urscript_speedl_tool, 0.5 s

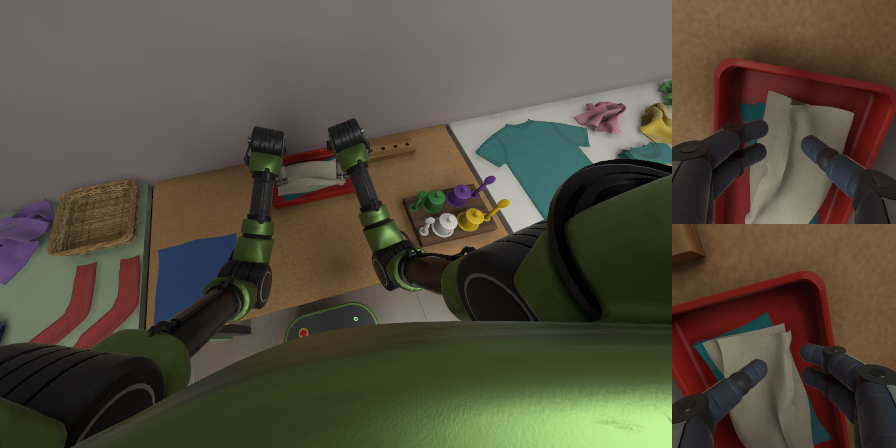R 18 702 532, 0 100 1, 9 1 -100, 28, tips 0 -23 145, 12 22 147, -12 22 147. L -191 703 507, 0 100 0, -32 0 95, 29, tips 0 24 146, 12 -22 146, -12 -22 147. Base. Camera 795, 0 91 42, 100 0 0

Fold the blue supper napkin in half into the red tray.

speedl(in_tool([0.000, 0.004, -0.024, 0.00, 0.00, 0.00]), a=5) # right
rq_move(198) # right
set_thumb([0.000, 0.000, 0.000]) # right
set_index([0.000, 0.000, 0.000]) # right
set_middle([0.000, 0.000, 0.000]) # right
speedl(in_tool([0.001, -0.004, -0.023, 0.00, 0.00, 0.00]), a=5) # left
rq_move(197) # left
set_thumb([0.000, 0.000, 0.000]) # left
set_index([0.000, 0.000, 0.000]) # left
set_middle([0.000, 0.000, 0.000]) # left
set_base([0.000, 0.000, 0.000])
